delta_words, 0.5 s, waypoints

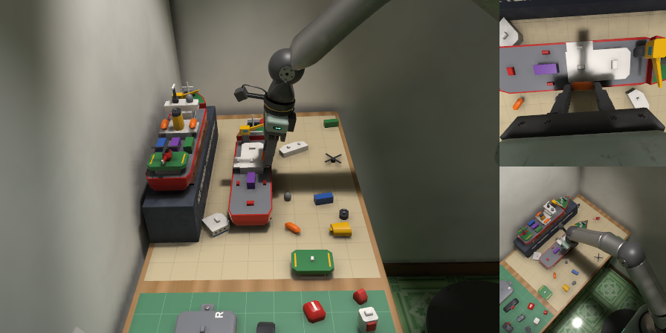R 12 560 898, -21 98 4, 1 -4 100, 41. Camera 649, -3 55 83, 100 6 0

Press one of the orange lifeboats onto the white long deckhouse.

R right 1 up 1 away 1 ccw 6 close 8
